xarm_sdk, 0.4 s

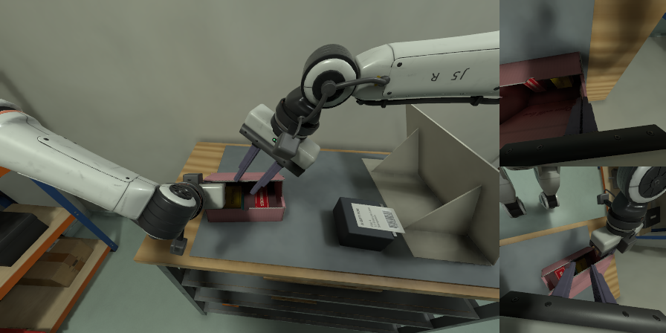R 437 4 217, 15 40 -90, 45 79 42, 36. L 503 119 132, 77 1 -64, -1 100 0, 2. Base. Head 0 42. Camera 154 0 520, 74 0 -67, 0 -100 0
right.set_servo_cartesian([437.3, 4.4, 217.3, 155.0, -3.5, 151.9])
right.set_gripper_position(240)
left.set_servo_cartesian([502.9, 118.5, 132.3, 179.6, 50.2, -179.7])
left.set_gripper_position(14)
base.move(0.0, 0.0, 0.0)
head.move(0.0, 42.1)

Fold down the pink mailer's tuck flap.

right.set_servo_cartesian([436.3, 4.5, 215.3, 155.1, -3.5, 151.8])
right.set_gripper_position(239)
left.set_servo_cartesian([502.9, 118.7, 132.4, 180.1, 50.2, -179.3])
left.set_gripper_position(106)
base.move(-0.1, 0.0, 0.0)
